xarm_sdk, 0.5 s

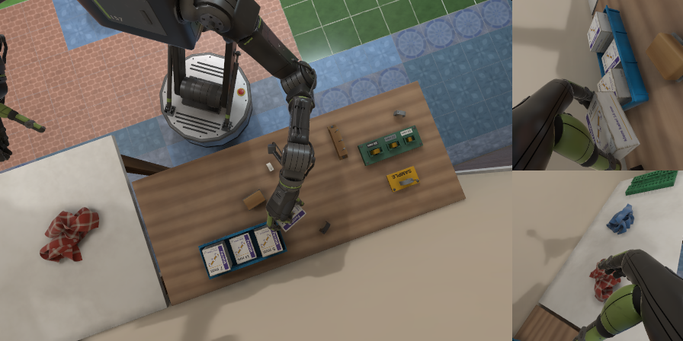R 471 -137 326, 52 69 -50, 74 -66 -13, 96, tips 15 -12 123, 21 106 124, 4 106 125, -13 107 122, -28 104 102. L 472 527 126, 33 53 -78, -84 54 0, 84, tips 15 4 125, 23 -99 127, 6 -92 125, -10 -43 56, -22 -42 51. Base. Camera 430 421 974, -7 -2 -100, -27 96 0
right.set_servo_cartesian([470.5, -137.2, 326.4, -165.0, -58.8, 35.6])
right.set_gripper_position(850)
right.move_thumb(14.9, -12.0, 123.1)
right.move_index(21.1, 105.7, 124.2)
right.move_middle(3.9, 106.3, 125.3)
right.move_ring(-12.5, 106.7, 121.6)
right.move_little(-28.2, 104.4, 102.2)
left.set_servo_cartesian([471.8, 527.1, 125.6, 179.8, 38.6, -122.7])
left.set_gripper_position(746)
left.move_thumb(14.8, 4.1, 125.0)
left.move_index(23.5, -98.5, 126.6)
left.move_middle(5.9, -91.8, 125.3)
left.move_ring(-10.1, -43.2, 55.8)
left.move_little(-21.8, -41.5, 50.6)
base.move(0.0, 0.0, 0.0)

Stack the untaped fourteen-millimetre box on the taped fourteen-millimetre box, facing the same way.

right.set_servo_cartesian([470.7, -137.3, 326.3, -164.9, -58.8, 35.6])
left.set_servo_cartesian([520.9, 495.4, 131.4, 179.8, 38.6, -101.1])
left.set_gripper_position(612)
left.move_thumb(14.6, -7.1, 126.6)
left.move_index(23.3, -95.8, 127.4)
left.move_middle(6.0, -82.8, 124.6)
left.move_ring(-10.4, -42.6, 56.0)
left.move_little(-21.4, -41.5, 50.6)
